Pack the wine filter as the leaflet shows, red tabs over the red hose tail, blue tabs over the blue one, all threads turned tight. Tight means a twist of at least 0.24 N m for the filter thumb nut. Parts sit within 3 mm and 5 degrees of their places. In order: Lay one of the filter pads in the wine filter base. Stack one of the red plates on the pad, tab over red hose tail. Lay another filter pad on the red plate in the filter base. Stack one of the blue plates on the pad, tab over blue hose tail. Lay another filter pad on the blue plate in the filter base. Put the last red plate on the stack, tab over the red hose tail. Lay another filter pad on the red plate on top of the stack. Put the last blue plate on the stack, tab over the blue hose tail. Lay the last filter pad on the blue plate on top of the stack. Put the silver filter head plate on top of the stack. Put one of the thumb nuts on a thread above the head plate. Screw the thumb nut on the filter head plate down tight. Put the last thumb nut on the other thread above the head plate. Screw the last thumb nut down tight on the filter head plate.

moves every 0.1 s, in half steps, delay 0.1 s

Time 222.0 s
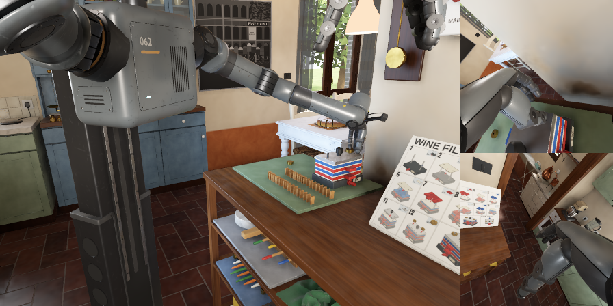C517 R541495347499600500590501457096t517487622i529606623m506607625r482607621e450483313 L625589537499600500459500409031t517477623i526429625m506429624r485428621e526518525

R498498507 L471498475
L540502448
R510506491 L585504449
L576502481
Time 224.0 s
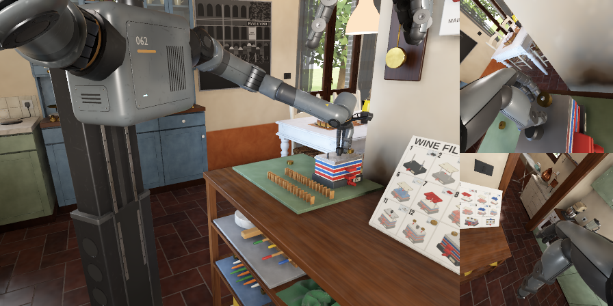C517 R540494350500600500590500457096t517487622i529606623m506607625r482607621e451483314 L618589536500600500459500409033t517477623i526426625m506429624r485428621e521517530

R500502494 L530498474
L503496491m500501500r500506499
Lr501508499
L499498498r501510498
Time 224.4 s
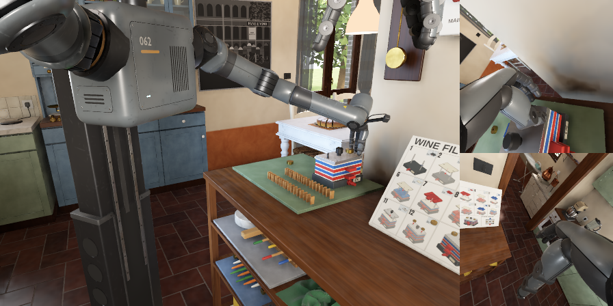C517 R541494349500600500590500457096t517487622i529606623m506607625r482607621e451483313 L627589531499600501459500409031t517477623i526429625m506429625r485422622e528519521

L508498519r501511498
R505502494 L504498541r501511498
L460498552
L417500549r500498500e433472594
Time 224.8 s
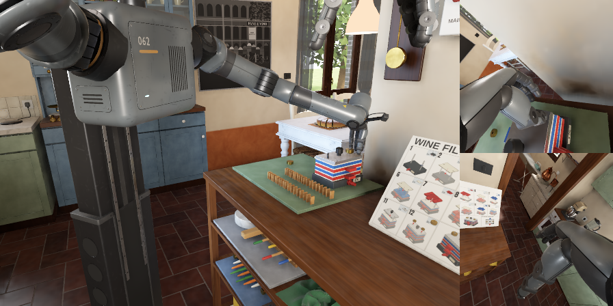C517 R541494348500600500590500457096t517487622i529606623m506607625r482607621e450483314 L628589535500600500458500409031t517477623i526429625m506429625r486432620e528519521

R494496508 L428498510r500496501
R494496508 L466498477r500496501
L533500452r500498501
L579504452r500499500
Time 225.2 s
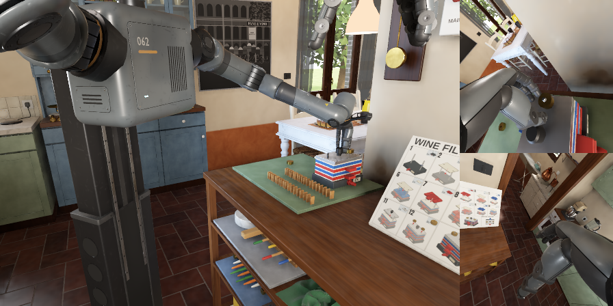C517 R540494350500600500590500457096t517487622i529606623m506607625r482607621e451483314 L615589538500600500459500409032t517478624i526429625m506429625r485430621e519515533

R508506491 L577502478
R503504491 L535500518
L465498549
L414496552
